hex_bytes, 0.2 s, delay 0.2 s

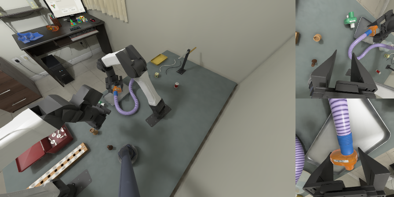R -243 613 484, 1 100 1, -97 1 -25, 75. L -272 452 231, -4 92 38, 50 -32 81, 45. Camera 633, 0 83 56, 100 0 0

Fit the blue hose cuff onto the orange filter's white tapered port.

7DA81E72680080080000380080080080080080064E
